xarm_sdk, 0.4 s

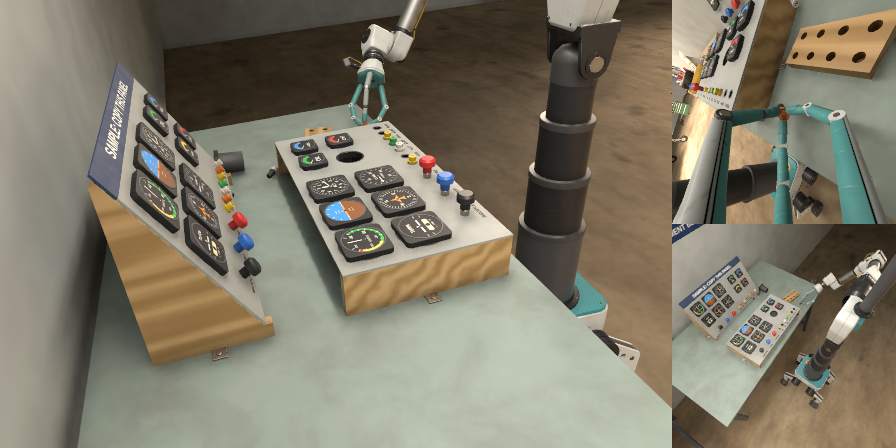R 405 -328 848, 35 75 -56, -16 -54 -83, 10, tips 0 -11 198, 10 4 199, -12 4 199. Base. Camera 733 1030 1392, -14 -84 -53, -97 21 -8
arm.set_servo_cartesian([404.6, -328.1, 847.6, -124.1, -4.1, -22.3])
arm.set_gripper_position(50)
arm.move_thumb(0.0, -11.1, 197.7)
arm.move_index(9.7, 4.0, 198.8)
arm.move_middle(-12.2, 4.5, 198.8)
base.move(0.0, 0.0, 0.0)

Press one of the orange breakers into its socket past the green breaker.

arm.set_servo_cartesian([402.5, -308.5, 905.0, -141.1, -19.0, -7.9])
arm.set_gripper_position(1)
arm.move_thumb(0.0, -0.1, 193.7)
arm.move_index(-11.3, -7.0, 188.9)
arm.move_middle(9.8, -6.5, 188.9)
base.move(-0.1, 0.1, 0.0)
